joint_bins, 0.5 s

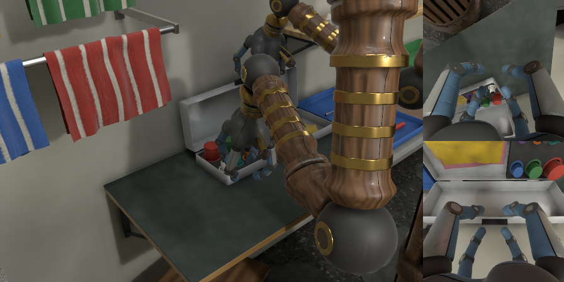R joints -21 9 5 112 -8 -96 -32, 671 -107 1028, 43 -1 -90, 64 70 30, 62, tips 0 -41 179, 41 0 179, 0 41 179, -41 0 179. L joints -38 -27 17 134 3 -97 -46, 390 188 939, 21 0 -98, -34 94 -8, 59, tips 0 40 179, 40 0 179, 0 -39 179, -40 0 178. Torso joints 567. Base. Camera -262 750 1541, 70 -50 -52, -60 -80 -5

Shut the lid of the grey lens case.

128 129 128 127 128 128 128 81 128 128 128 128 128 128 128 128 128 128 128 128 129 127 128 129 129 129 128 78 128 128 128 128 128 128 128 128 128 128 128 128 128 128 128 128
